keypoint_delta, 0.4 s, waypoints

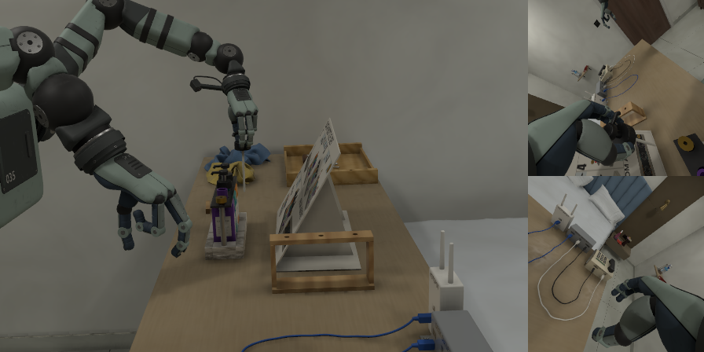R -150 296 814, -1 100 1, 95 1 -30, 55, tips 12 6 104, 20 73 105, 5 73 106, -8 34 56. L -65 324 1527, 0 100 -1, -37 1 93, 28, tips 13 -19 104, 20 -59 105, 5 -60 105, -8 -36 47. Base. Camera 603, -1 26 97, 100 5 0

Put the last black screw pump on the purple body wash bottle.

R500500500496500502505500499t500501501i500500500m500500500r500500500 L462496542523501489476501514t501479494i499511497m499512496r500500500 B500500500
